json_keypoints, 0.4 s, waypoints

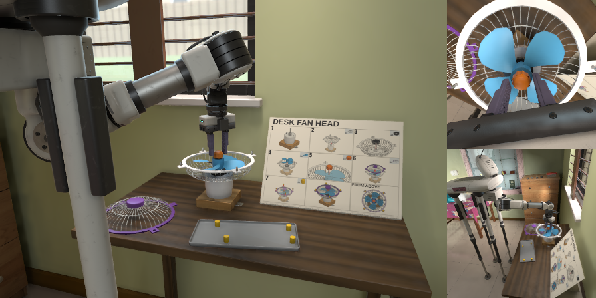R 735 -156 942, 0 0 -100, 75 -66 0, 40. Base. Camera -284 -505 1234, 92 30 -26, 30 -95 -2
{"arm": {"points": [734.2, -156.7, 1062.3, 712.3, -136.6, 942.2, 757.3, -175.9, 942.3]}, "base": [0.0, 0.0, 0.000]}

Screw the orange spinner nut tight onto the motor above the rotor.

{"arm": {"points": [734.7, -157.5, 1061.5, 705.6, -163.7, 941.5, 763.7, -150.0, 941.5]}, "base": [-0.1, 0.0, 0.000]}
